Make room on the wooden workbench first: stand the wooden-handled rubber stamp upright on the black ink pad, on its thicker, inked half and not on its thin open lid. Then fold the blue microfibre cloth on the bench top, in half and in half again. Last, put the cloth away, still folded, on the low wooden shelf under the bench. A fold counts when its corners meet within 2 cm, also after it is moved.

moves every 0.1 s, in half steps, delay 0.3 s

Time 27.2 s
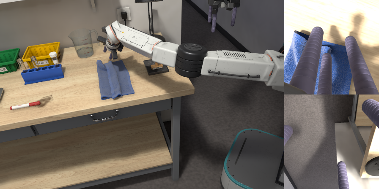C540 R580626523500600500444500417116e657564585 L439657536468574559573479566040e534614434

L502492464513474479500
L503492463513474479497
L504490465513474479500e501504475
L503492463513474479500
L503496463514474477500
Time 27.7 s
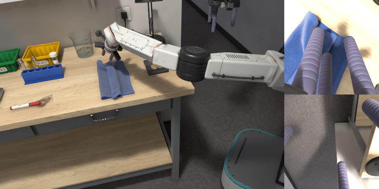C540 R580626523500600500444500417116e657564585 L439656526467573560549459577034e534612424

L502492464514474479496
L502492464513474479500
L504492465513474479500
L503494463513474479500
L503492463512474478496
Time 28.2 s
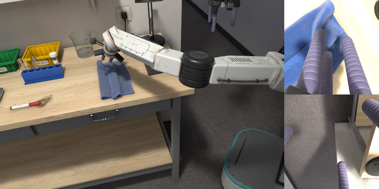C540 R580626523500600500444500417116e657564585 L438654516467572561519441579030e535611414

L503490463512474478500
L502492464513474479500
L502492464513474481500
L502494466511478482500
L503494474508484485500
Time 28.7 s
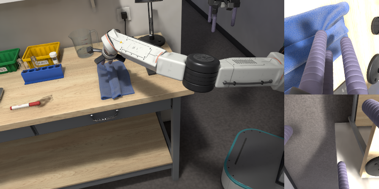C540 R580626523500600500444500417116e657564585 L438653506466571561486432572026e537609406

L504496484505488490497
L505496494
L504496499
hold
hold
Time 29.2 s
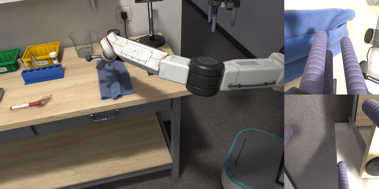C540 R580626523500600500444500417116e657564585 L438652499465571562465429561026e539608400

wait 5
L502496501
hold
hold
L502500499499502498500
L500508500500504494494
L495520504500506487500
L491528505501510483488
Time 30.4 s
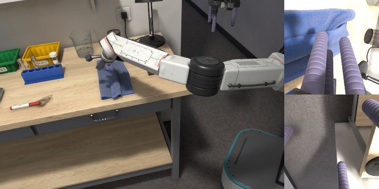C540 R580626523500600500444500417116e657564585 L438652499465571562465429562023e539608400

L493534504500512481500
L494536502499510484500
L495536504500510485500
L499544502501506491500
L502550501501502496500
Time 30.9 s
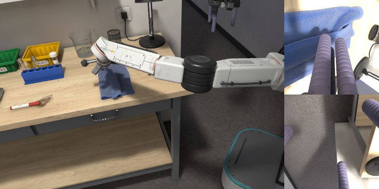C540 R580626523500600500444500417116e657564585 L436659499479574564461434564010e536613410

L503536497
L504520501500500500521
L511502507499500502500
L515492514497500505540
L516492512494500508522
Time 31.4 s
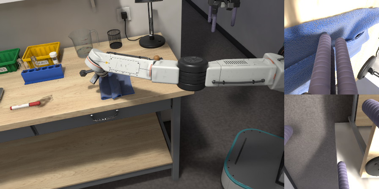C540 R580626523500600500444500417116e657564585 L434671500489575565459437566010e533620421

L517498514493500511522e506496477
L520494517495500510500e502494480
L519494515496500507528
L520494517497500505500
L520494517499500504528
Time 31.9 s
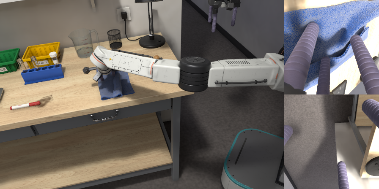C540 R580626523500600500444500417116e657564585 L437669503484576563463436568067e534618416

L520492517
L517494514
L511496509
L507494504500500500500
L504482501
